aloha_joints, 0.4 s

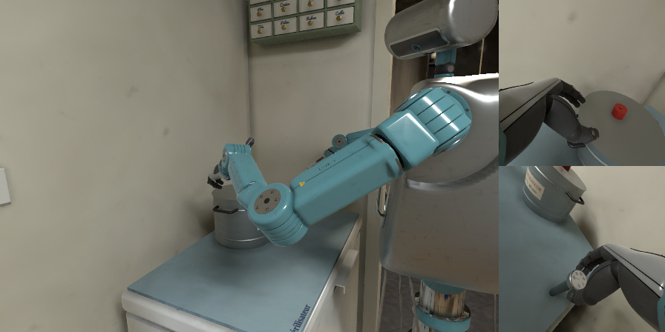R joints 62 68 -72 82 95 -42 -24, 516 -412 137, 0 0 -100, 87 49 0, 42, tips 15 18 125, 24 75 126, 6 74 126. L joints 52 29 -45 91 44 -53 71, 613 87 251, 15 -71 -69, -98 -21 1, 58, tips 15 -10 124, 21 -83 125, 4 -84 125. Torso joints 415. Base. Camera -12 837 504, 57 -80 -19, -81 -58 -4
[0.916, 0.514, -0.779, 1.581, 0.773, -0.921, 1.244, 0.61, 0.015, -0.010, 0.124, 0.021, -0.083, 0.125, 0.004, -0.084, 0.125, 1.077, 1.189, -1.259, 1.430, 1.655, -0.731, -0.423, 0.44, 0.015, 0.018, 0.125, 0.024, 0.075, 0.126, 0.006, 0.074, 0.126, 0.415, 0.000, 0.000, 0.000]

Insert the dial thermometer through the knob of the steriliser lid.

[0.915, 0.514, -0.779, 1.582, 0.772, -0.922, 1.244, 0.61, 0.015, -0.010, 0.124, 0.021, -0.084, 0.125, 0.004, -0.084, 0.125, 1.077, 1.190, -1.259, 1.430, 1.656, -0.730, -0.423, 0.23, 0.016, 0.028, 0.123, 0.023, 0.066, 0.125, 0.006, 0.066, 0.124, 0.415, 0.000, 0.000, 0.000]
